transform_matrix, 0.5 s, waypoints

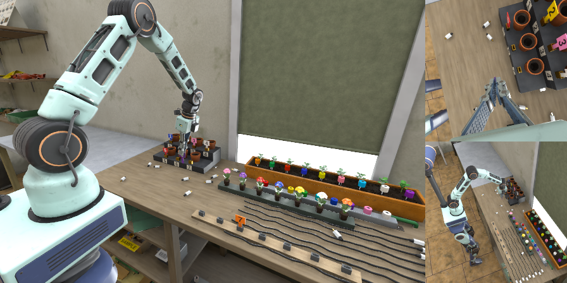R 545 66 144, 2 28 -96, 100 1 3, 2. Base. Camera -149 -494 516, 82 46 -35, 49 -87 -1
matrix: -0.020 1.000 0.023 0.545 0.960 0.012 0.278 0.066 0.278 0.027 -0.960 0.144; gripper: 0.002
base: 0.000 0.000 0.000

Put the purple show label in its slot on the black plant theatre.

matrix: -0.020 0.999 0.047 0.622 0.959 0.006 0.283 0.158 0.282 0.051 -0.958 0.143; gripper: 0.000
base: 0.000 0.001 0.000
